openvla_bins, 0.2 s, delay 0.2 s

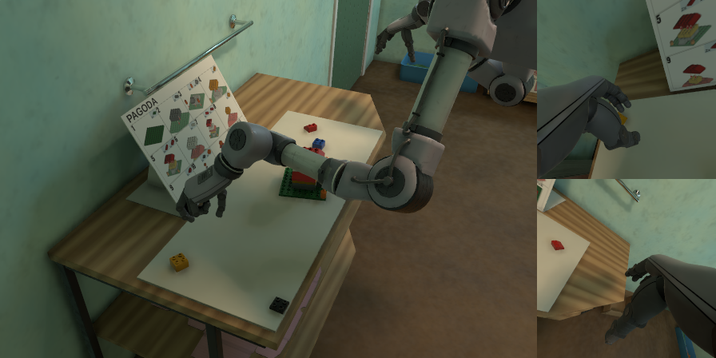R 403 -396 1542, 6 76 65, -77 -38 51, 96, tips 15 -12 123, 26 105 124, 5 106 125, -16 106 122, -40 102 103. L -145 78 1110, 1 80 60, 99 -7 8, 47, tips 15 -16 124, 23 -78 126, 5 -78 125, -11 -40 66, -27 -38 60. Base. Camera 1583, 0 -81 -59

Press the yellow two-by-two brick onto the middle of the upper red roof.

128 128 128 128 128 128 255 128 128 128 128 128 128 128 128 128 128 128 128 128 128 128 114 148 123 128 103 110 125 128 128 128 128 128 128 128 128 128 128 128 128 128 128 128 128 128 128
